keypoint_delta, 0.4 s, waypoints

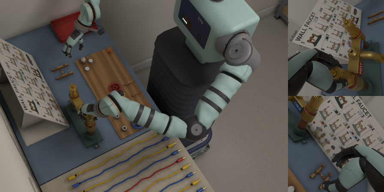R -179 1312 989, 0 100 -1, -76 -1 -65, 45, tips 12 10 104, 21 68 105, 5 68 105. L -87 1283 657, 1 100 -1, 97 -1 -23, 23, tips 14 -21 104, 21 -56 105, 5 -57 105. Base. Camera 1458, 8 86 51, 100 -9 0

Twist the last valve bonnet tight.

R500500500503500502496500496t500499500m500500500 L500501497469499484527499518t500499500i500500500m500501500 B500500500
